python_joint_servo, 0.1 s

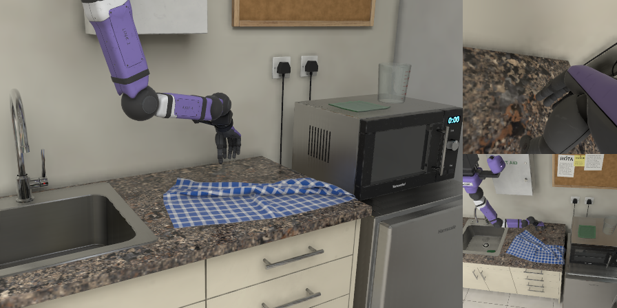R joints -13 10 78 -30 -54 -2, 461 219 977, -3 -3 -100, 72 70 -4, 56, tips 15 12 122, 21 83 123, 4 83 123, -13 83 119, -28 85 106. Torso joints 551. Base. Camera -311 -1161 1451, 48 83 -28, 87 -50 1
arm.servo_j([-0.234, 0.169, 1.369, -0.515, -0.936, -0.027])
arm.gripper.move(0.056)
arm.move_thumb(0.015, 0.012, 0.122)
arm.move_index(0.021, 0.083, 0.123)
arm.move_middle(0.004, 0.083, 0.123)
arm.move_ring(-0.013, 0.083, 0.119)
arm.move_little(-0.028, 0.085, 0.106)
torso.move(0.551)
base.move(0.000, 0.000, 0.000)

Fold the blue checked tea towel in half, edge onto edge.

arm.servo_j([-0.235, 0.168, 1.369, -0.513, -0.936, -0.028])
arm.move_thumb(0.015, 0.013, 0.122)
arm.move_little(-0.028, 0.084, 0.105)
base.move(-0.059, 0.001, 0.001)
